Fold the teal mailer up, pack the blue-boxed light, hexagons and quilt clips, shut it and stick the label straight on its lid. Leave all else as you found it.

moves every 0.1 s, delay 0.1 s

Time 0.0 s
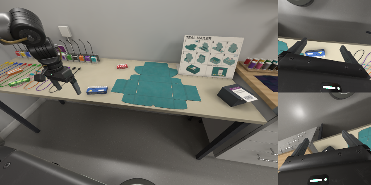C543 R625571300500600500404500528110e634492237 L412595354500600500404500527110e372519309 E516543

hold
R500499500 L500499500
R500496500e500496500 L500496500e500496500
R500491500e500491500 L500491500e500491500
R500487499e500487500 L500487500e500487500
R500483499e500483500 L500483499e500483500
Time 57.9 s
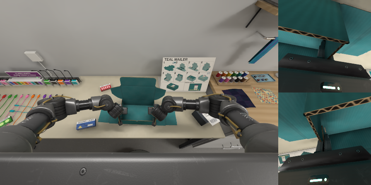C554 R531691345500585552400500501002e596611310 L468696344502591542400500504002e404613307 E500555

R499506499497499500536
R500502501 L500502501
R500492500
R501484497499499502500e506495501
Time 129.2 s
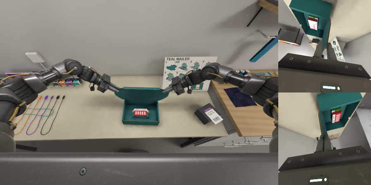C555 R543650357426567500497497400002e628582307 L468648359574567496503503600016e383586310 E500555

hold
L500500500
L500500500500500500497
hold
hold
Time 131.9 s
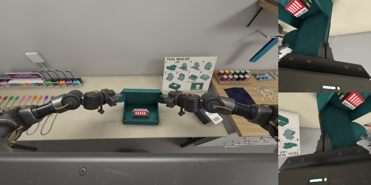C555 R540650349455564562421503439002e636600287 L472650350549564560424496565002e375607288 E500555

R494501494504516502500 L505501494504484498500
R494500495504514502500e471550471 L505500495504486498500e527543467
R493500495505513502500e457560461 L506500495505487497500e540551459
R494501495505512503500e444562456 L506501494505488497500e552552455
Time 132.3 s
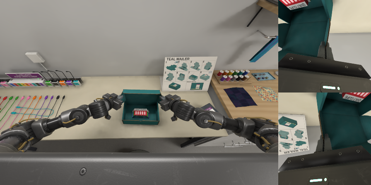C555 R538650346471560575408505460002e627616279 L473650348534560573411495545002e383622278 E500555

R494502494505512503500e436555456 L505502494505488498500e560546458
R495503493506512503500e436543461 L505503493506488497500e561536462
R495504492507514503500e437534462 L505503493507486497500e559528466
R495504492509514503500e446524461 L505504492508486497500
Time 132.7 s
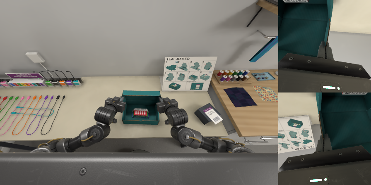C554 R537651344484554582402504478002e602639261 L475651346521554581404496527002e407641261 E500555

R496504492510513503500e457516461 L504503491510487496500
R496505490512512503500e469510460 L503505490512488496500
R497507488515511503500e478505464 L503506489514489496500
R498509487516509503500e490502472 L502508487516491496500e512503468
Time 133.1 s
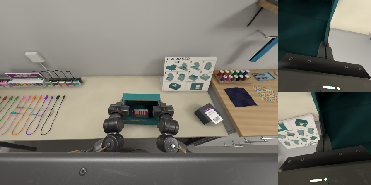C555 R536653341497545589400502496002e583647245 L476653342508544589400498510002e423646249 E500555

R499511487517506502500e500500480 L501510486517494497500e506502468
R499512487518503501500e504499486 L500512487518497498500
R500513487519501500500 L500513488518499499500
R500514489519501499500 L499514488518500500500
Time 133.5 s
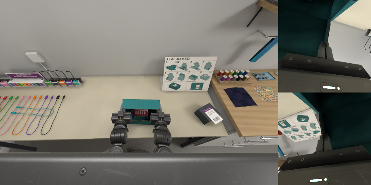C554 R535657336506523597400497507002e582647236 L477657337499523597400503499002e425647238 E500555

R500515489519500499500 L499515489518500500500
R500516490519500499500e483501489 L499516490519500500500
R501516491518500498500e477501490 L499516491518500500500
R500513493513499498500 L499513493513500501500
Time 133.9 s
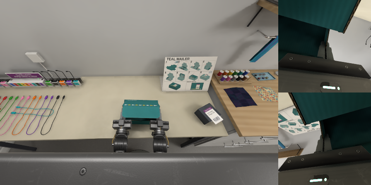C555 R534663331506497600400496506002e579647232 L477663332500496600400503500002e427647235 E500555

R500507497506499499500 L499506496506500500500
L500501499
hold
R500499499501501500518
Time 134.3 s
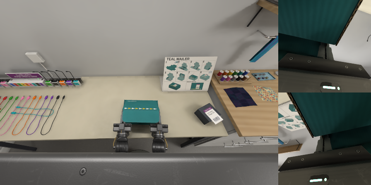C555 R534667328505482598400497504002e574647231 L476668330500481598400503501002e431648235 E500555

hold
R500500500
hold
hold
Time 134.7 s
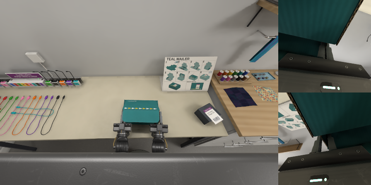C555 R534667328505481598400497505020e574647231 L476667330500481598400503501002e431648235 E500555

R500499493
R500498482
R505494471e511496474 L500499500501500500500
R514489465e520492465
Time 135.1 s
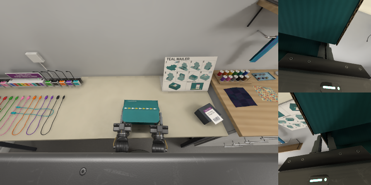C555 R535667325506481598400497505020e574647228 L476667330500482598400503501002e431648234 E500555

R523484471496495497500
R529482485491487491500
R527483503487481487500
R522484517486479486494
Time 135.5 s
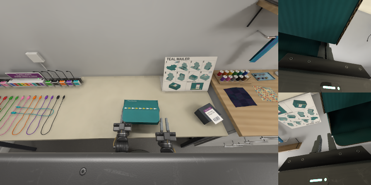C554 R543661315497487599400503497020e593642219 L477667330500481598400503501002e432648235 E500555

R511487528485478486500
R501491534485478485490
R495494537485478485500
R493495537485478486500
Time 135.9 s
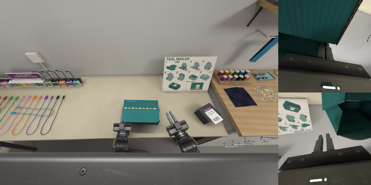C555 R548656324467512594408519465010e623629233 L476667330500481598400502501002e431648235 E500555

R492496537485478485500
R489497536485478485490
R482499532484478485500
R475502527484478485500
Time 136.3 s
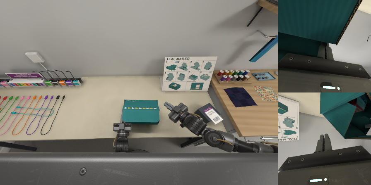C555 R544654339446539574429526435000e637614258 L476667330500481598400502501002e431648235 E500555

R468504521484478485500
R464505516483479485500e469477578
R462505513483479485500
R461505511484478485500
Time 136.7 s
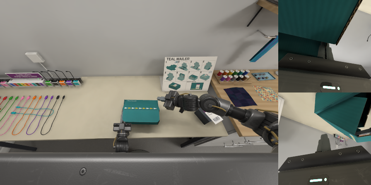C555 R532656348438564545457521412000e632604287 L476667330500481598400502501002e431648235 E500555

R461507508483478485500
R462508505483478484500
R460511501488484488500
R456515496494492494500
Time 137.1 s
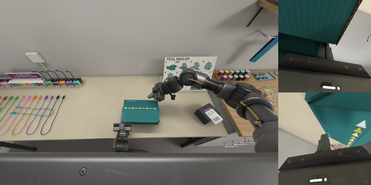C555 R517659352446583510490505401000e608595315 L476667330500482598400502501002e431648235 E500555

R466517492498497498500
R484514491
R498511492
R501510492
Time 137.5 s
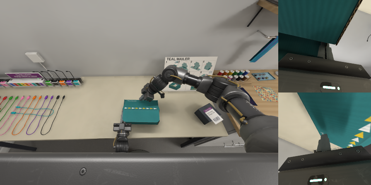C555 R504665350450587501498500400000e592597321 L477667330500481598400502501002e432648235 E500555

R500508494
hold
hold
L500499500501500500518
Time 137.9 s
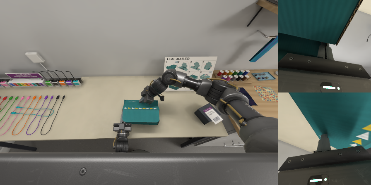C555 R504668347450587501497500400000e593599319 L476667330500482598400503500002e431648235 E500555

hold
hold
hold
hold
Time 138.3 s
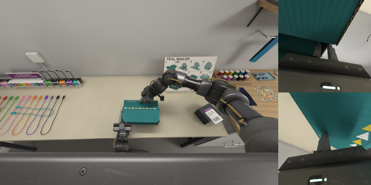C555 R504668347450587501497500400000e593599319 L476667330500481598400503501020e431648235 E500555

L500500493
L499499483
L499498471500501500500e495497473
L500497462499501500493
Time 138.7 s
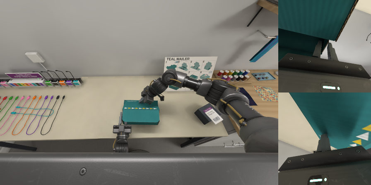C555 R504668347450586501498500400000e593599319 L476667326500481598400503501020e431647232 E500555

L503495456493505502500
L507494454485511504488
L513487461480515506500
L521478473479516506494
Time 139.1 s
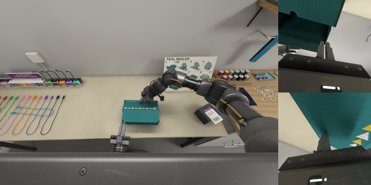C555 R504668347450586501497500400000e592599319 L478665308511496599401500511006e420644219 E500555

L529471485478517506500
L534469495478517506500
L537474507480516506500e513508519
L538482516482514505500e530514529
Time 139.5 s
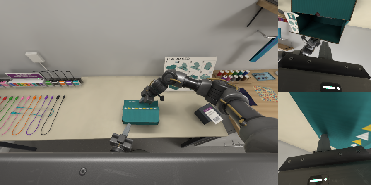C554 R504668347450587501498500400000e593599319 L488655302530524592405498531000e410641218 E500555

L529497517488510504500
L515513511494505502500
L503522506
L499521505
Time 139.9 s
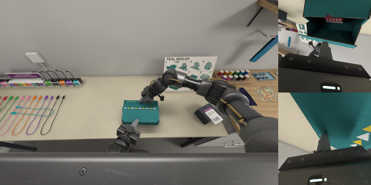C555 R504668347450586501498500400000e592599319 L500654308541542581411500545000e418645227 E500555

L499521508
L500523514
L500521521
L500517526
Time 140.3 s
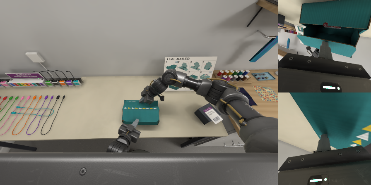C554 R504668348450587502497500400000e593599320 L500663313541542581411500545000e414645233 E500555

L500510526
L500504524e499499523
L500500518
L500499510
